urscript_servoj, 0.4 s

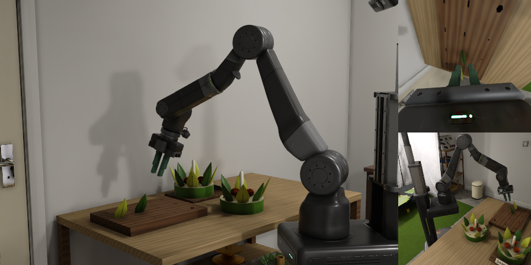R joints 31 37 80 9 45 -90, 541 -336 178, 33 -7 -94, -75 58 -31, 18. Torso joints 450. Base. Camera 536 1431 533, -8 -99 -13, -100 8 -1
servoj([0.5436, 0.6439, 1.3909, 0.1630, 0.7873, -1.5774])
rq_move(213)
set_torso([0.450])
set_base([0.000, 0.000, 0.0000])

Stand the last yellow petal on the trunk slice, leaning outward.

servoj([0.5010, 0.7264, 1.3929, 0.5489, 0.5635, -1.7517])
set_base([0.000, 0.000, 0.0001])
